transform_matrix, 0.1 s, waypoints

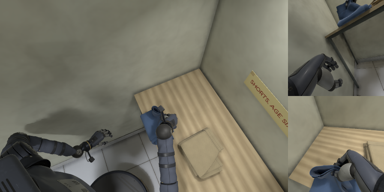R 608 -18 905, 10 63 -77, 82 -49 -29, 0, tips 14 35 125, 21 50 126, 3 49 125, -12 46 122, -28 49 109. L 340 243 662, 41 -19 -89, -91 0 -41, 36, tips 15 -21 124, 21 -72 126, 4 -72 125, -13 -73 122, -28 -75 109. Base. Camera 287 -238 1916, 32 34 -89, 60 -79 -9
right matrix: 0.560 0.822 0.102 0.608 0.601 -0.488 0.633 -0.018 0.570 -0.293 -0.767 0.905; gripper: 0.000; thumb: 0.014 0.035 0.125; index: 0.021 0.050 0.126; middle: 0.003 0.049 0.125; ring: -0.012 0.046 0.122; little: -0.028 0.049 0.109
left matrix: -0.084 -0.910 0.405 0.340 -0.981 0.005 -0.194 0.243 0.174 -0.414 -0.893 0.662; gripper: 0.036; thumb: 0.015 -0.021 0.124; index: 0.021 -0.072 0.126; middle: 0.004 -0.072 0.125; ring: -0.013 -0.073 0.122; little: -0.028 -0.075 0.109
base: 0.000 0.000 0.000

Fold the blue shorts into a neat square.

right matrix: 0.628 0.778 0.010 0.621 0.558 -0.458 0.692 -0.026 0.543 -0.429 -0.722 0.870; thumb: 0.020 0.074 0.106; index: 0.019 0.029 0.116; middle: 0.005 0.039 0.120; ring: -0.012 0.047 0.122; little: -0.028 0.050 0.109
left matrix: -0.082 -0.907 0.412 0.340 -0.980 -0.002 -0.199 0.244 0.182 -0.420 -0.889 0.663; index: 0.021 -0.073 0.125; middle: 0.004 -0.073 0.126
base: -0.001 0.000 0.000
